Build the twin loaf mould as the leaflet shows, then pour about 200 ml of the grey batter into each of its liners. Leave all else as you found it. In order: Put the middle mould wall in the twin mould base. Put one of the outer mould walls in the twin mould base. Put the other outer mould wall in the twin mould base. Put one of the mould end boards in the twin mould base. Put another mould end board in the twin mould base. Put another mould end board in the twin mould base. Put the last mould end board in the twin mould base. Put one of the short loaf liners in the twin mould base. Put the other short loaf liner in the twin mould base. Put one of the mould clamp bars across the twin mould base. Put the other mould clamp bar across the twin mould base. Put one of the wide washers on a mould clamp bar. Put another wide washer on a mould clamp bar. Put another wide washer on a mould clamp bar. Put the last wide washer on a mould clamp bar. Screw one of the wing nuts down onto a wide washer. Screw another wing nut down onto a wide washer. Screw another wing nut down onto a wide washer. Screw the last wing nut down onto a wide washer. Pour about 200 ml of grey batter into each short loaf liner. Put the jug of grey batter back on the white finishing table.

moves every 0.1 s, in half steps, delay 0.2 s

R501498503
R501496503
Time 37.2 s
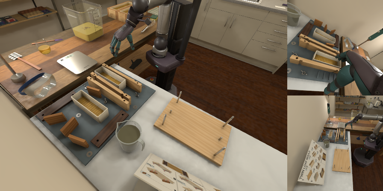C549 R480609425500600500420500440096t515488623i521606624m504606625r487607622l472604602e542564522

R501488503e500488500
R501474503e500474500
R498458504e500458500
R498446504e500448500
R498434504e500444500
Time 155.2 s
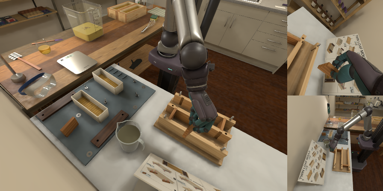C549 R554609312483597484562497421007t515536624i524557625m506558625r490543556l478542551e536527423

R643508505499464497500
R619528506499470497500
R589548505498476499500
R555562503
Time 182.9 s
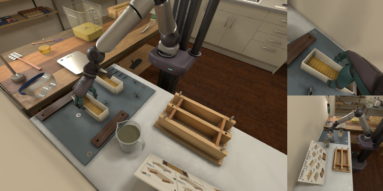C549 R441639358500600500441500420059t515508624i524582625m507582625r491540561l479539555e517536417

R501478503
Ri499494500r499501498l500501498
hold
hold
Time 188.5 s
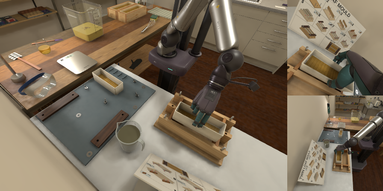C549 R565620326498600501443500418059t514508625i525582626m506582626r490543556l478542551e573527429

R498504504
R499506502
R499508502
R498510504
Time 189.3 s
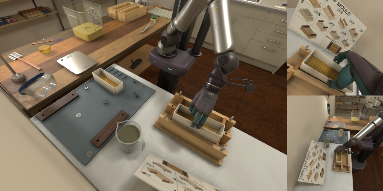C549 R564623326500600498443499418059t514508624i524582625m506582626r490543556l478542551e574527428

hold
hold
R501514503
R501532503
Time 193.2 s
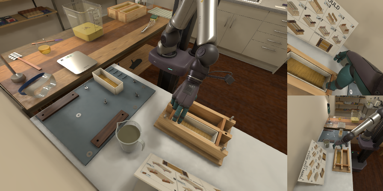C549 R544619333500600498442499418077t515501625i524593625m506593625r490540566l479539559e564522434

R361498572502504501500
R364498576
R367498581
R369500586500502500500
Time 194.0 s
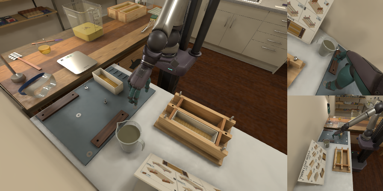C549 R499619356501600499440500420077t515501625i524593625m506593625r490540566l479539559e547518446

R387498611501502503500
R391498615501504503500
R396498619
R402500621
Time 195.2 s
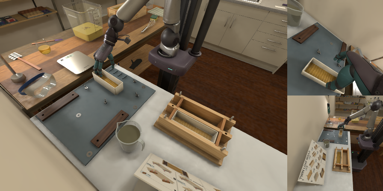C549 R456628404500600500437500423077t515501625i524593625m506593625r490540566l479539559e531519451

R500512504500500500500
hold
hold
hold
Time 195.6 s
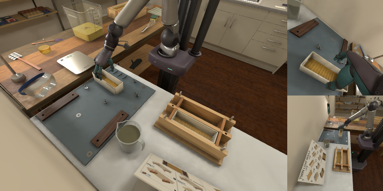C549 R455634405499600500436500423077t515501625i524593625m506593625r490540566l479539559e529520450

hold
hold
R500500500
hold
hold
R502500501
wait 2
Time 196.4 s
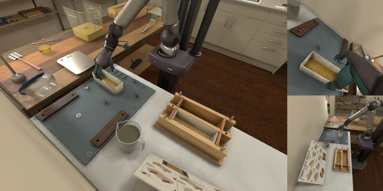C549 R455634405500600500437500423077t515501625i524593625m506593625r490540566l479539559e528520449

R502498501
hold
R502504501
R501514503
R501528503
R501536503
R501536503
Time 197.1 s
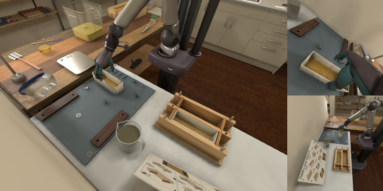C549 R455636405500600500436500423077t515501625i524593625m506593625r490540566l479539559e527520449

hold
hold
hold
hold
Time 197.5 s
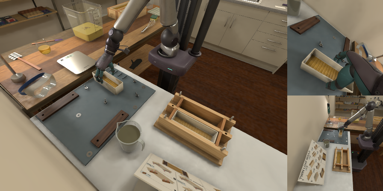C549 R455640405500600500436500423077t515501625i524593625m506593625r490540566l479539559e523521449

hold
Rt500503500i500495500m501495500
hold
Ri500495500m500495500
Rt500503500i500495500m500495500
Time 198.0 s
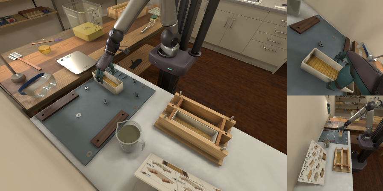C549 R455641405500600500436500423071t515503625i524589625m507589625r490540566l479539559e523521449

Ri500495500m500495500
Rt500503500i500495500m500499500
Rt500503500i500501500m500501500
Rt500503500
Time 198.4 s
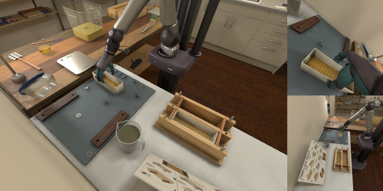C549 R455641405500600500436500423064t515506625i524584625m506585625r490540566l479539559e523521449

Rt500502500i500498500m500497500
Rt500506500i499494500m500495500r500500498l500501498
Rt500510500i499493500m500493500r500500497l501500497
R502492501l501500497
R502482501t501512499i500494499m500494499r500500497l501500497
R502472501r500500497
R499466502i500494500l500500498
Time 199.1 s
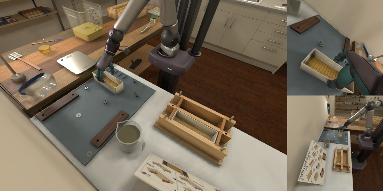C549 R455640405500600500437500423060t515507625i523583626m506583626r490540563l480539556e524521449

R501472503r500500497l500500498
R501480503
Rt500511500r499501497l500501498
hold
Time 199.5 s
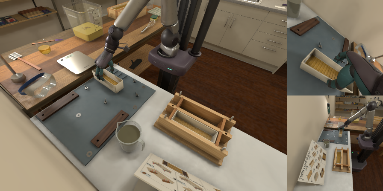C549 R455636405500600500437500423059t515508624i524582626m507582625r491540559l479539554e527520449

hold
Rr500501499l500501499
R502492501
R502466501
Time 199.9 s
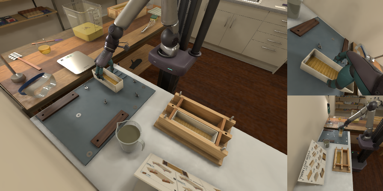C549 R455636405500600500436500423059t515508625i524582626m507582625r490541557l479540552e527520449

R502434501r500502499l500501499
R504398495
R510378487
R522374464
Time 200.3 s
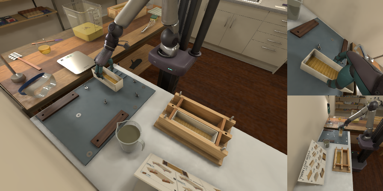C549 R455632405500600500437500423059t515508625i524582626m507582625r490542556l478541551e530519450

R534384440500498500500
R547410413
R557438394
R565464380
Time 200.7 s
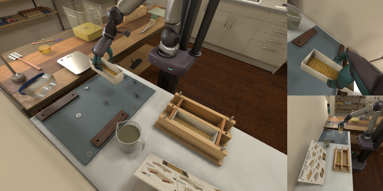C549 R459612398500600500437500422059t515508625i524582626m507582625r490543556l478542551e543517456

R569482375500498500500
R578492376
R583496379
R593496385497498501500
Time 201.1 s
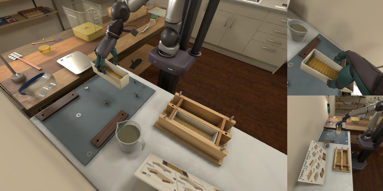C549 R467607383500600500438500422059t515508625i524582626m507582625r490543556l478542551e544517456

R599496392
R608496398497498501500
R614496404
R619496413498498499500
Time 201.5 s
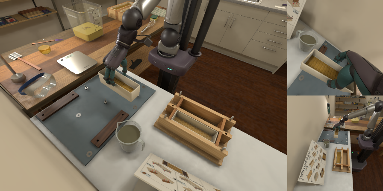C549 R482606362499600500439500421059t515508625i524582626m507582625r490543556l478542551e544517450

R623496423500498500500
R631496435500498500500
R635496446
R640496456498498499500
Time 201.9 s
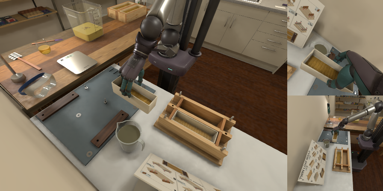C549 R501606348499600500440499420059t515508625i524582626m507582625r490543556l478542551e546518446

R642496466498498499500
R644494476497496501500
R647496485
R647496496
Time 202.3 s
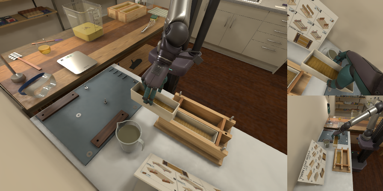C549 R523607340499600500441499419059t515508625i524582626m507582625r490543556l478542551e549518445

R647496507500498500500
R645496515
R645496521
R643502525500498500500
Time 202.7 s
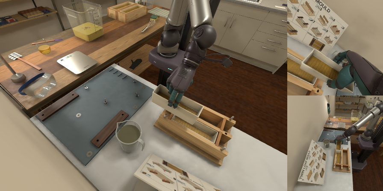C549 R546606339498600499442498419059t515508625i524582626m507582625r490543556l478542551e553518444

R637512525
R613532521
R582550517500498500500e536510472
R549562512
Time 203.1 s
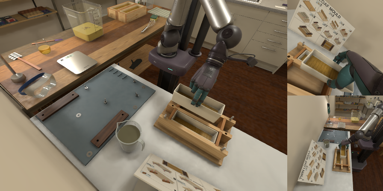C549 R568608342498600500443498418059t515508625i524582626m507582625r490543556l478542551e556519443

R527562509
R511544505
R503524503
hold
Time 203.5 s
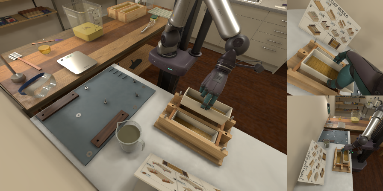C549 R576616344498600500443498418059t515508625i524582626m507582625r490543556l478542551e560520439

hold
hold
hold
hold
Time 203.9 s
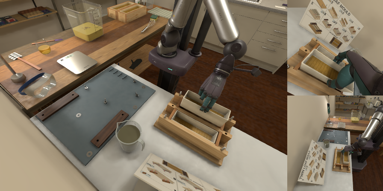C549 R577620344498600500443498418059t515508625i524582626m507582625r490543556l478542551e561521438

hold
hold
R498494504
hold
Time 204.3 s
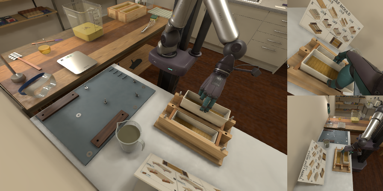C549 R577620344498600500443498418059t515508625i524582626m507582625r490543556l478542551e561521438

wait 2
R497500501
R497502501501500498500
R497506501
R499506502
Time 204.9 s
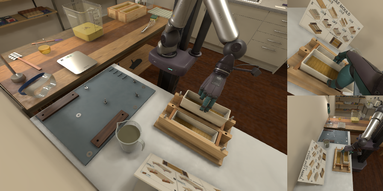C549 R576620344498600500443498418059t515508625i524582626m507582625r490543556l478542551e561521438

R499508502
R499508502
R499510502
R498510504
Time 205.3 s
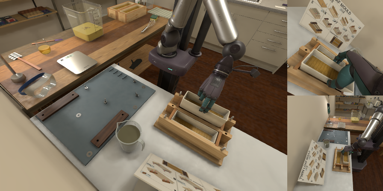C549 R576621344499600500443499418059t515508625i524582626m507582625r490543556l478542551e562521437

hold
hold
hold
hold
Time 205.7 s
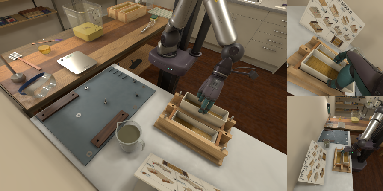C549 R576623344498600500443499418059t515508625i524582626m507582625r490543556l478542551e562521436

R501516503
R501534503
R499550502
R499552502
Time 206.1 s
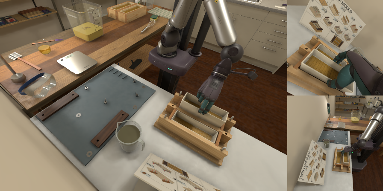C549 R576624344498600500443499418059t515508625i524582626m507582625r490543556l478542551e562521436

R498542504
R498530504
R499516502
hold
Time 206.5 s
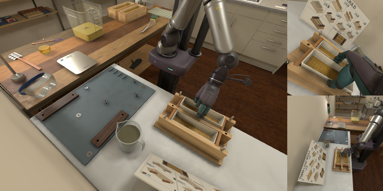C549 R576633344498600500443499418059t515508625i524582626m507582625r490543556l478542551e566524431

hold
hold
R498502504t501508500i500496499m499496499
Rt500503500i500499500m500499500
Rt500499500i500501500m500501500
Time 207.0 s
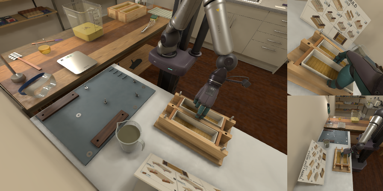C549 R576634344499600500443499418059t515508625i524582626m506582625r490543556l478542551e566524430

Rt500497500i500503500m500503500
Rt500495500i500505500m500505500
Rt500492500i500508500m500508500r500498504l500498504
Rt500492500r500499504l500499503
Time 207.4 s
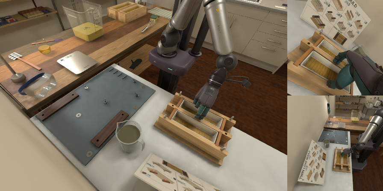C549 R576634344499600500443499418064t515506625i524585626m506586625r490543556l478542551e566524431

Rt500494499m500505500r500498507l501498505
Rt500496499
Rt500500499r500500503l500500502
Rt500504500m500503500r500500502l500500502
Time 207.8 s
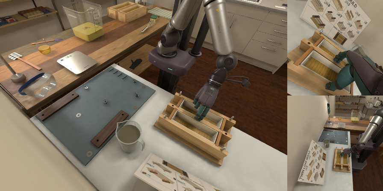C549 R576634344498600500443499418078t515498624i524591626m506590625r490540563l479539556e566524431

Rr500500502l501499502
Rl501499503
Rm500502501r500500502
Rt500502501i499500500m500501501
R499496502t500503501
R497472501500502500500
R488442502500506500500
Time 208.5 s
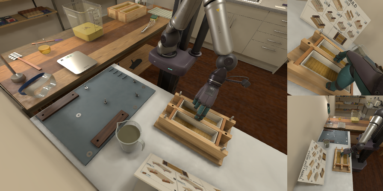C549 R576634344498600500443499418075t515501624i524591626m506593625r490541566l479539560e566524431

R463418506498516499500t499500500m500499500
R431412510498530499500t500499500
R398434516500544500500
R376462517501554498500m500499500
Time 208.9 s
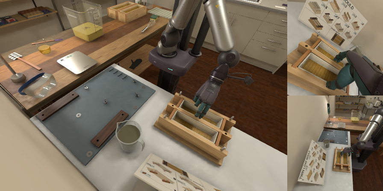C549 R574626344498600500439499420074t515503625i523591626m506593626r490541566l479539560e562521436

R360484519500560500500
R354494522500562500500
R352498523500562500500
R352498523500562500500
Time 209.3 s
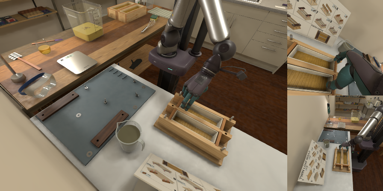C549 R555619346499600500419499441074t515502625i523591626m506592626r490541566l479539560e559520438

R353498521500560500500
R353500521500556500500
R353498521500552500500
R350500522500550500500
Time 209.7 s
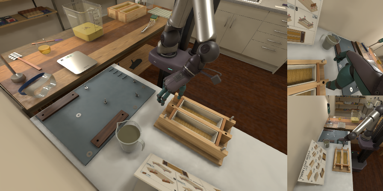C549 R532619349499600500405500470074t515502625i523591626m506592626r490541566l479539560e557521435

R350498522500548500500
R352498523500546500500
R352498523499544502500
R352498523499542502500
